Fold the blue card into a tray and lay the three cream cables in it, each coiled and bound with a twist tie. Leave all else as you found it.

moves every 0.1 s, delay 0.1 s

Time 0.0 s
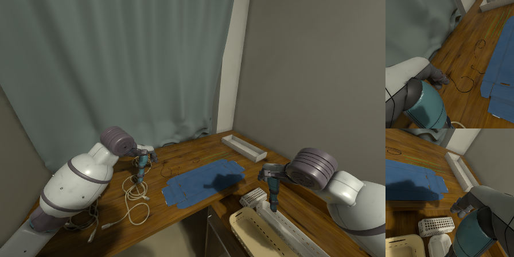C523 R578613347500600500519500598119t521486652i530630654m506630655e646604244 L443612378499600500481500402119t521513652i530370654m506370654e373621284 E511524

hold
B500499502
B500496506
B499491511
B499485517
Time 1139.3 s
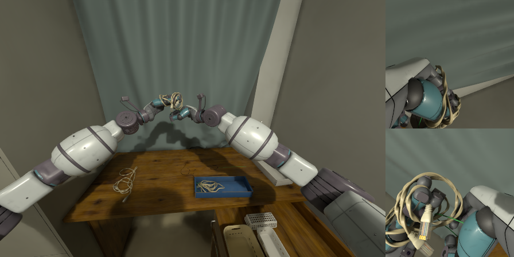C522 R470552415404529501501500600004t524540632i527575635m508554592e603582320 L481528411596471500500500400000t522451655i530432656m507444652e366586299 E500523

Rt500500501i500499501
Rt500503501i501495500m500500501
Rt500504501
Rt500505500i501495500
Rt500504500i501495500
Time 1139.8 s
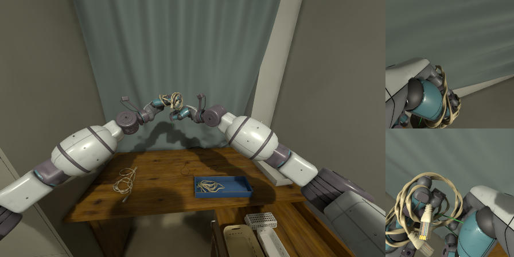C522 R470552415404529501501500600000t524543633i527571636m508554593e603582320 L481528411596471500500500400000t522451655i530432656m507444652e366586299 E500523

Rt500504500i500495500
Rt500504500
Rt500504500i500496499
Rt500504500i501495499
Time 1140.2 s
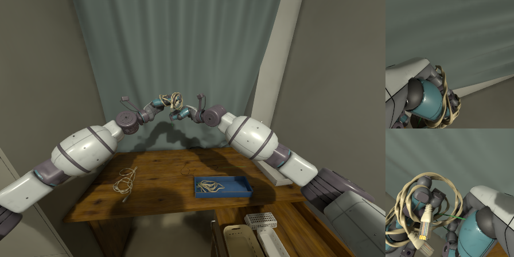C522 R470552415404529501501500600000t524548634i528566636m508554593e603582320 L481528411596471500500500400000t522451655i530432656m507444652e366586299 E500523

Rt500505500
Rt500505499
Rt500506499
Rt500503497i500496497
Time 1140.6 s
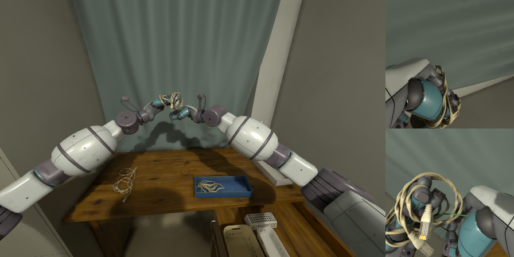C522 R470552415404529501501500600000t524550635i528565637m508554593e603582320 L481528411596471500500500400000t522451655i530432656m507444652e366586299 E500523

R501500500t501506496i501494496m500500497
R509508501505505498500t501508495i502491494m500499496 L505508504496501497500
R520519501510511496500 L512518509492503494500
R527526501514513494500m500500496 L517526512490503492500
R528525502515513493500m500500496 L518525512490503491500
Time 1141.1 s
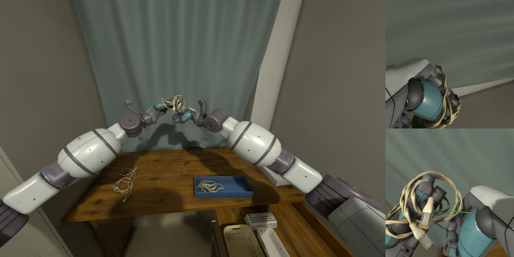C522 R474555416406532510508493599000t524550634i529564636m508554589e606585318 L483532413594467500498495400000t522451655i530432656m507444652e369588300 E500523

R526522501515512491500m500500496 L517523512490503491500
R524522501515512490500m500500496 L515524511490503492500
R523520501515510488500m500500496 L514523511490502492500
R522520500515509487500m500500496e509518484 L514523511490502492500
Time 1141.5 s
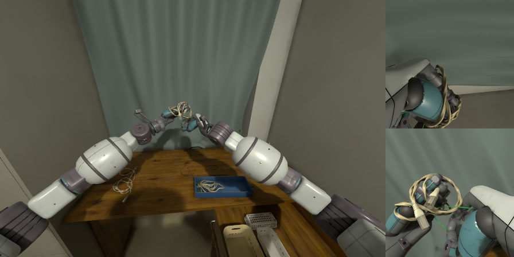C522 R485565417414538534523470593000t524550634i529564636m508554585e610598309 L489541417590455501492481402000t522451655i530432656m507444652e377597302 E500523

R523518501514507486500m500500496 L515523510490503492500
R523519501513506485500m500501497 L515522510490503493500
R521516501513505484500 L515521510491502493500e516511504
R519516501513504483500m500502499 L514520510491502493500e517512504
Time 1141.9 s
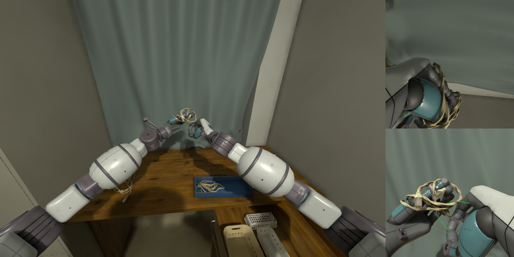C522 R496573418427546551524447582000t524550634i529564636m509554580e614604303 L495550422584446505485468406000t522451655i530432656m507444652e384603304 E500523

R519515502511503482500 L513521510491502493500e518514503
R519514502510502481500 L513520509492502493500e519515502
R519511502510500481500 L513519509492502493500e520516501
R517512501509499480500 L513519508492502493500
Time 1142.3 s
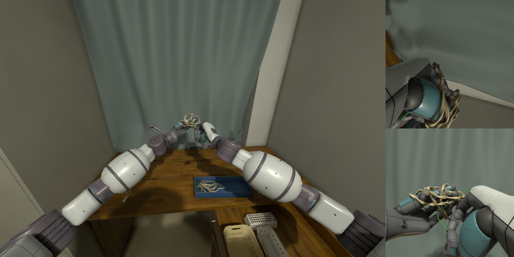C522 R505581420445554564508428569000t524550634i529564636m508556579e620603300 L501559427578438510478458412000t522451655i530432656m507444652e392609305 E500523

R517512502507499480500 L513519509492502494500
R517510502507499480500 L512518509492502494500
R516509502506498480500 L512517508492502494500
R516510502506498480500e517471499 L512518508492502494500
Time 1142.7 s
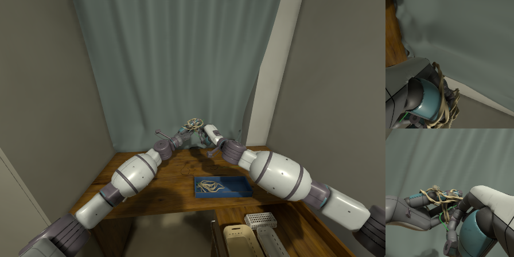C522 R512585421459560569488422561000t524550634i529564636m508556579e627595298 L506566430573433514471451417000t522451655i530432656m507444652e400615306 E500523

R511506501504498486500e512477500 L508511505494501495500
Re506489500 L503505502
Lm500505498
hold
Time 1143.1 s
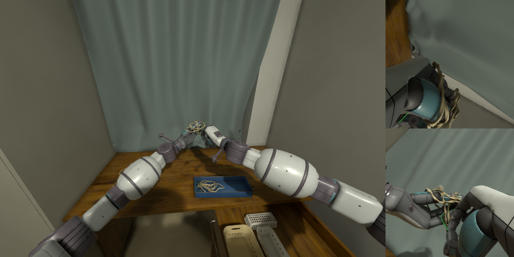C522 R517588421470563572472422556000t524550634i529564636m508556579e632587297 L509571432568429519466447422000t522451655i530432656m507444652e404618306 E500523

hold
hold
L501500500
L501499500
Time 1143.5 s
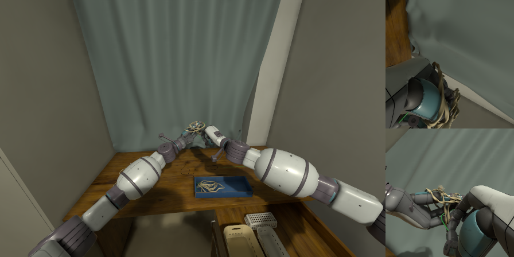C522 R517588421469563571472422556000t524550634i529564636m508556579e632587298 L509571432568429519466447422000t523451655i530433656m507445652e404618306 E500523

hold
hold
hold
R493496499497501508500 L495493497504500503500
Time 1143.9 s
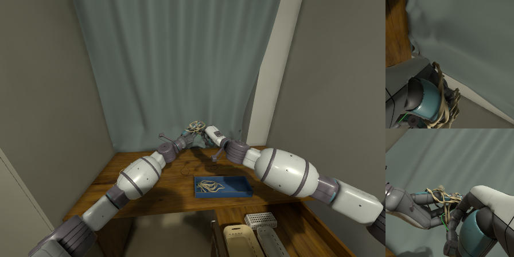C522 R517588421469563572472422556000t524550634i529564636m508556579e632587297 L509571432568429519466447422000t523451655i530433656m507445652e405618306 E500523

R487492498495502517500 L490485493507499506500
R482490498493502521500 L486480491508498507500
R482489498493502521500 L486481491508497507500
R482488498493502521500 L487481491509498507500
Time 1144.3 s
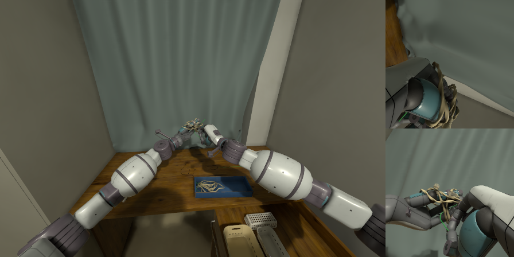C522 R511584420457560567491423563000t524550634i529564636m508556579e628594298 L505565429573433514472452417000t523451655i530433656m507445652e400615306 E500523

R483489498492501521500e482520503 L488481491509498507500
R482488498491500520500 L487480491509498507500
R481485499490499519500 L486478490509498507500
R479487498489498519500 L486480490509498507500
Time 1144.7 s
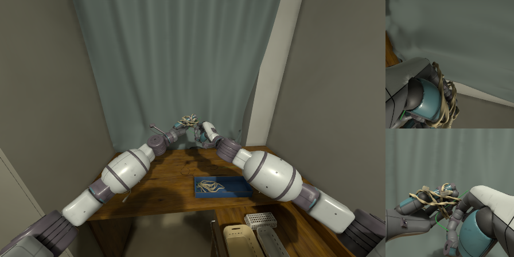C522 R503579419440553561513432572000t524550634i529564636m508556579e620602300 L500557425579440509480460410000t523451655i530433656m507445652e392610305 E500523

R478485498488497518500 L486479490509497507500
R478484499487496517500 L485478490509497507500
R478482499487494517500e488492513 L486477489509498508500
R477482499486493516500 L485477489510498508500
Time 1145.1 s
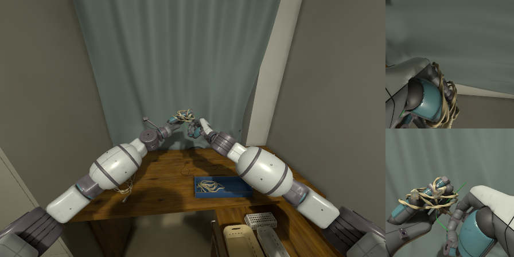C522 R495573418427546550524448582000t524550634i529564636m508556579e613604304 L495550422584446505486469406000t523451655i530433656m507445652e385604304 E500523

R476480499486492514500 L485476489510497508500e480481496
R475479499485490512500 L485477489510497508500e479480495
R475478499485489511500 L484475489510497508500e480480495
R476479499486488509500 L484477489510498508500
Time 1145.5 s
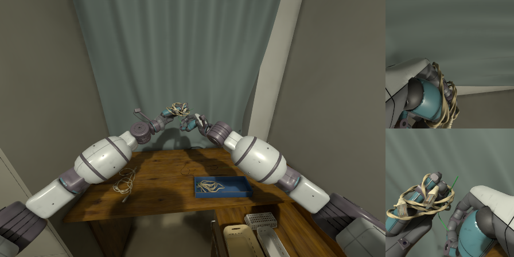C522 R482563417411536529521475595000t524550634i529564636m508556579e609598310 L488539416591457501494483402000t523451655i530433656m507445652e376596302 E500523

R476480499487487508500 L485478489510498508500
R477480499487487507500 L486478489510497508500
R479481499488488506500 L487479490509497507500
R487488499493492504500 L492486493505499505500
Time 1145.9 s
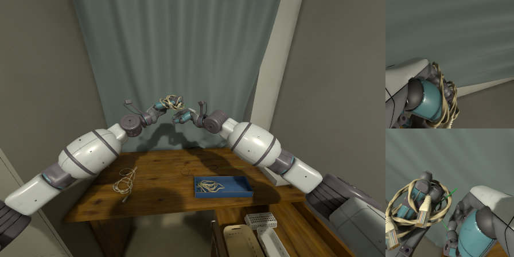C522 R472555415404528506505496600000t524550634i529564636m508556579e606585317 L482530411595468500499497400000t523451655i530433656m507445652e370590299 E500523

R495496499 L497495498
L500500501500500500500
R502499501
L501500500
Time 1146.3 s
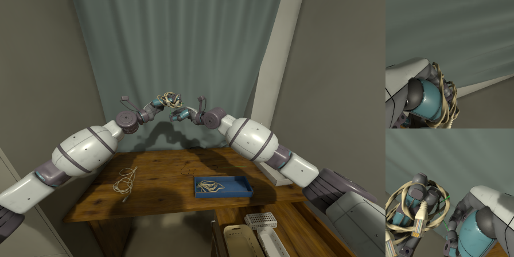C522 R469553415403526500500500600000t524550634i529564636m508556579e604582319 L481528411596471500500500400000t523451655i530433656m507445652e367587299 E500523

hold
hold
R499500500 L499499499
L499499500
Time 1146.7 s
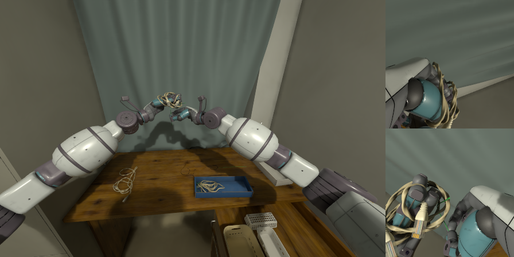C522 R470553415403526500500500600000t524550634i529564636m508556579e604582320 L481528411596471500499500400000t523451655i530433656m507445652e368587299 E500523

R500500500
hold
hold
R499501497503499500500
R499501495507498500500
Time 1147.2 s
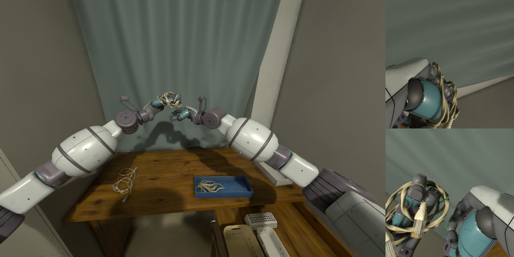C522 R469553415403526500500500600000t524550634i529564636m508556579e604582320 L481528410596471500499500400000t523451655i530433656m507445652e367587299 E500523

R499502495509498500500e504503496
R499502495509497500500
R499502495509497500500
R499504495509497500500
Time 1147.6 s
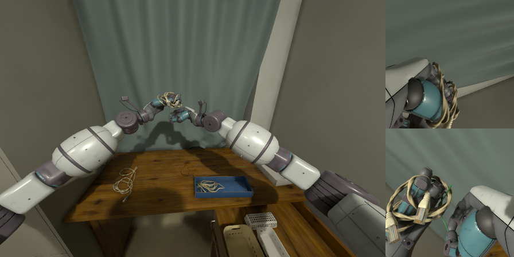C522 R469553413404526500497488599000t524550634i529564636m508556579e605583319 L481528411596471499499500400000t523451655i530433656m507445652e367587299 E500523

R498503495509497501500
R498501495509497501500
R499501497
R500500499502499500500
